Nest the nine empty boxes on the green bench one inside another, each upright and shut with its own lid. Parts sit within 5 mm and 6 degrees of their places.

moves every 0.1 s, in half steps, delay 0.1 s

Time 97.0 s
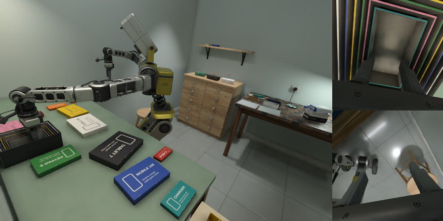C524 R385591598500600500453500588078e430547653 L365620401500600500421500562036e433561424

hold
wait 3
L500482500500500500503
L500462500
L500434500
L503418506e506456497
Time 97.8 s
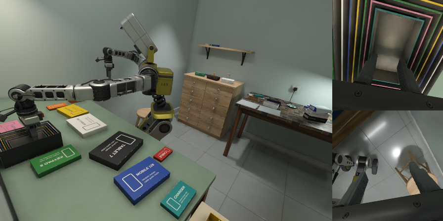C524 R385591598500600500453500588078e430547653 L365615401500600500421500562038e433558423

L517432528
L534460552500498500500
L548482569
L554494580500496500506
L557498588502496500500
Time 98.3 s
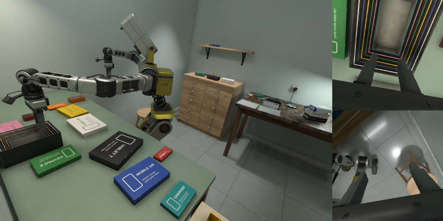C524 R385591598500600500453500588078e430547653 L372602413500600499421500561040e446553414

L559500590502496500500
L559502588502496498500
L559502588502496498500
L557502590502496500500
L557502590502496500500
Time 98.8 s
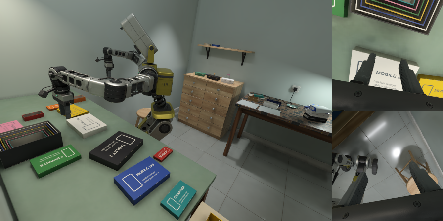C524 R385591598500600500453500588078e430547653 L386602434500600499419500558044e454554410

L557502588e510492497
L557500588500496500500
L549500577
L539502560502498498500
L522502536502498498500
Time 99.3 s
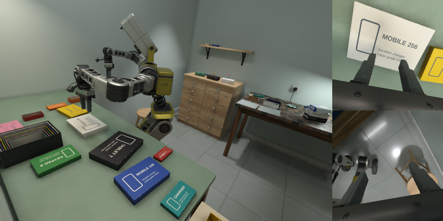C524 R385591598500600500453500588078e430547653 L403602458499600499417500556044e456553410

L510500515
hold
hold
L495526495
L493554491
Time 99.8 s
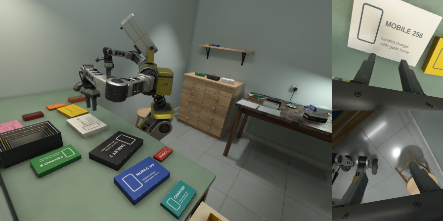C524 R385591598500600500453500588078e430547653 L405603461500600500416500555044e455554410

L493576491
L495580491
L495560495
L500536500
L510516519
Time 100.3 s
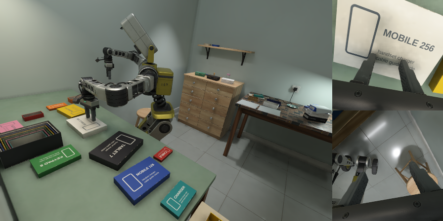C524 R385591598500600500453500588078e430547653 L403620459500600500416500555044e455559410

L522506534
L532504551
L541504562
L544504565e473502511
L544504565e467498514
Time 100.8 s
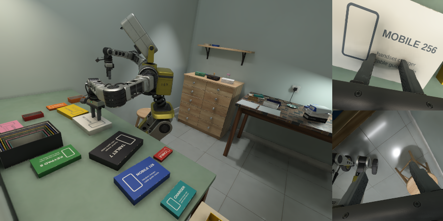C524 R385591598500600500453500588078e430547653 L410621470500600499416500555044e451560412

L544504567
L544504565
L539504558
L534504548
L522504530
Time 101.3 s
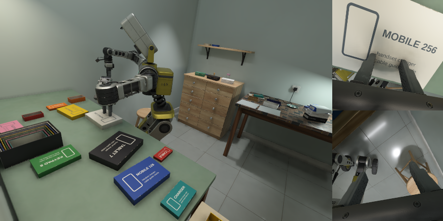C524 R385591598500600500453500588078e430547653 L421621486500600499416500555044e441561418

hold
hold
hold
L502488502
L502464502
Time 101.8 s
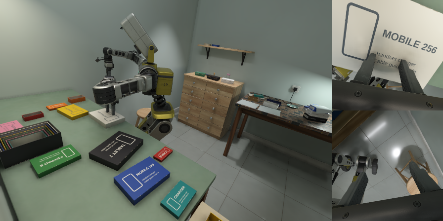C524 R385591598500600500453500588078e430547653 L423620488500600500416500555044e440561418

L498432500
L495412493
L480426468500502500500
L462452438
L450478417500502500500
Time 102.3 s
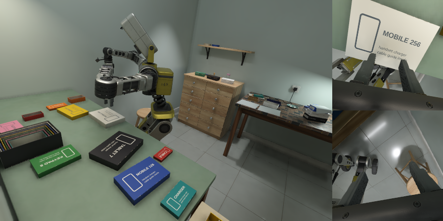C524 R385591598500600500453500588078e430547653 L418603482500600500417500556044e445553415

L443490410500504500540
L443496408500504500540
L443498408498502500540e535498486
L443498410498502500516e523498491
L441496410498504500500e515496494
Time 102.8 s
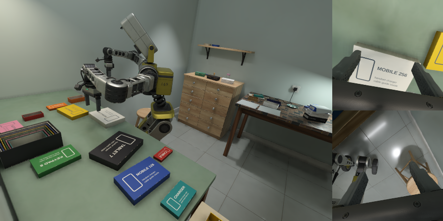C524 R385591598500600500453500588078e430547653 L403601458500600500418500558100e456554410

L441496408
L443496408500504502500
L443498410
L443498410498504500500
L443498410
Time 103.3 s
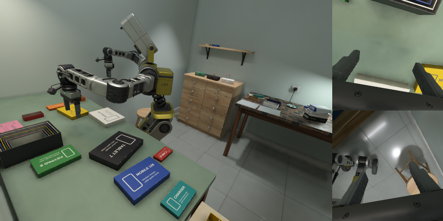C524 R385591598500600500453500588078e430547653 L389600436500600501420500560100e456554409

L443496412498502500500
L453496427500502502500
L464498448
L479500472498502502500
L491500491498502500500
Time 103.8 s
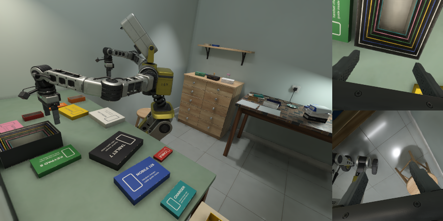C524 R385591598500600500453500588078e430547653 L377600417500600500421500562100e448554413

hold
hold
L500500502
hold
L498512496
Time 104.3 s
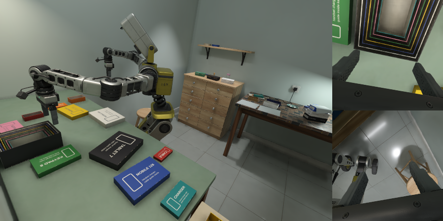C524 R385591598500600500453500588078e430547653 L376600417500600500422500562100e448554413

L491536489
L490550487
L495546493e498510498
L500528500e502504498
L504514504e506502497
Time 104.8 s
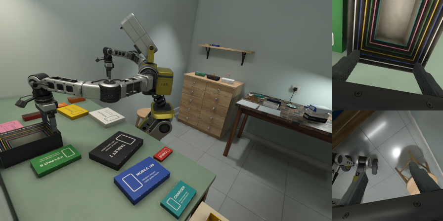C524 R385591598500600500453500588078e430547653 L375609415500600500422500562100e447556414

L507504505
L507500507
L509500511
L514500516
L523500523
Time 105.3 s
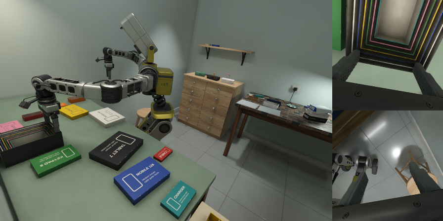C524 R385591598500600500453500588078e430547653 L377610417500600500422500562100e449557412

L532500530
L539500538
L541500541
L541500543
L541500543
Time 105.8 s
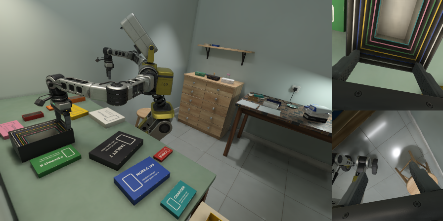C524 R385591598500600500453500588078e430547653 L387610427500600499422500562100e457557409

L541500543
L543500543
L543500543
L541500543
L541500543
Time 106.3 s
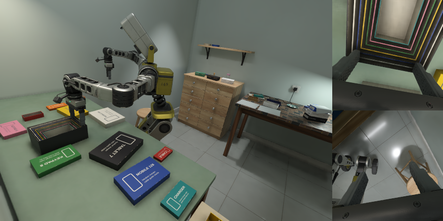C524 R385591598500600500453500588078e430547653 L399610438500600499421500562100e464557407

L543500543
L543502543
L541502543
L539500542e508494497
L537500540e506494497
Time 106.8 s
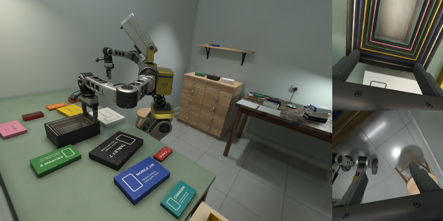C524 R385591598500600500453500588078e430547653 L409610449500600499421500562100e467557406

L528500529e504498500
L514500513e502500500
hold
hold
hold
R484504480500496500460 L500488498
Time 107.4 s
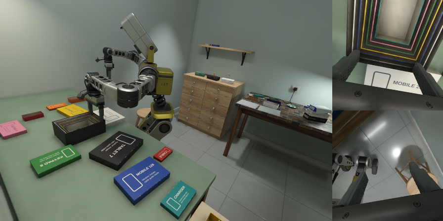C524 R385591598500600500453500588078e430547653 L414610453500600500422500562100e468557406

R467510456500490500460 L498476498
R450514433500486500460 L498466500
R441518422500484500500 L500464502
R438518417500482500460 L500476502
R438518417500480502480 L500492500
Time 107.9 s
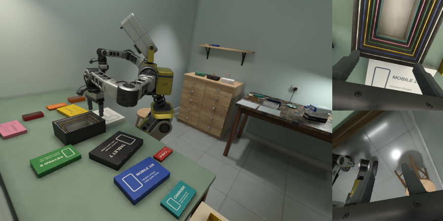C524 R374595583501600500444500583037e413545639 L414603453500600500422500562100e468555406

R436518417498480502500e440496420
R436518417498482502500e446498416
R436518417500482500500e449504407
R436518417500482500500e454508403
R436518417500482502500e462508398
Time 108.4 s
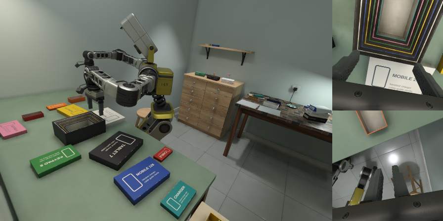C524 R357599561501600500430500572018e398545616 L413602453500600500422500562100e468555406

R438526421498482502500
R448548434498486502500
R460570452500492502500
R477572475
R491560489
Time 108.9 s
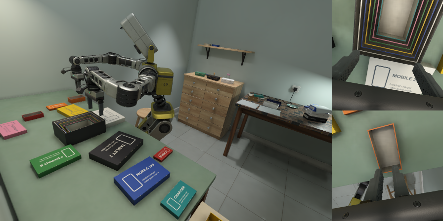C524 R343612544500600500422500563018e393553595 L413603453500600500422500562100e468555406

R496534498
hold
hold
hold
hold
R500514502
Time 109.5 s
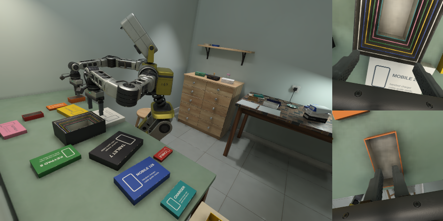C524 R342618543500600500422500563018e393556594 L413603453500600500422500562100e468555406

R500530504
R500538504
R500532502
R500518500
R500508498500500500517
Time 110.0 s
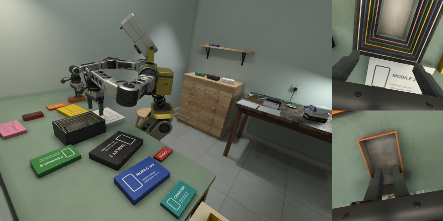C524 R343625544500600500422500563018e393559594 L413603453500600500422500562100e468555406

hold
R500500500
hold
R500498500
R500494500
R500486500e500486502
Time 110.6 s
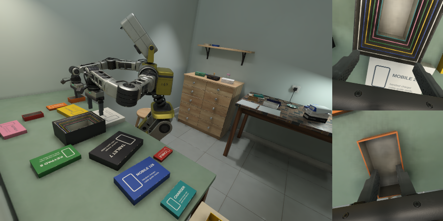C524 R343625544500600500422500563032e393559594 L413603453500600500422500562100e468555406

R500466500e501474506
R500444500
R500424500
R500414500
R500410500
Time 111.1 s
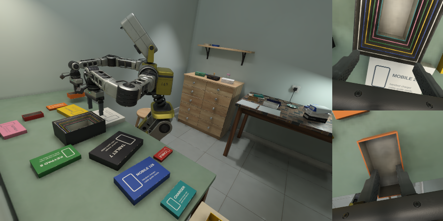C524 R342611544500600500422500563032e393551595 L413603453500600500422500562100e468555406

R502412500
R502428498
R500450500e505468493
R500474500e504480496
hold
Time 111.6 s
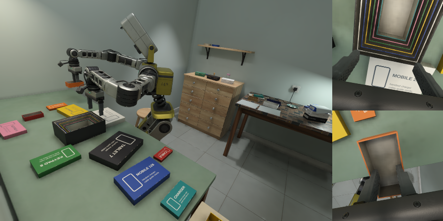C524 R343594543500600500422500563032e394544594 L414603453500600500422500562100e468555406

hold
hold
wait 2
B499500502
B499500504
B500500506
